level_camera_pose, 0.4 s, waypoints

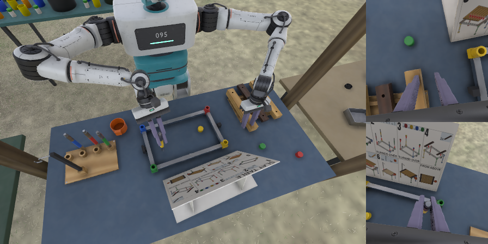R -70 648 286, 25 83 -50, -89 -1 -45, 15. L 363 783 449, 7 98 -19, -95 0 -33, 40. Base. Camera 854, 2 86 50, 100 -3 0
R483662322525583450411499455015 L591696362507598481405500467040 B500500500

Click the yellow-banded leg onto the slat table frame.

R508661326538583459427500432000
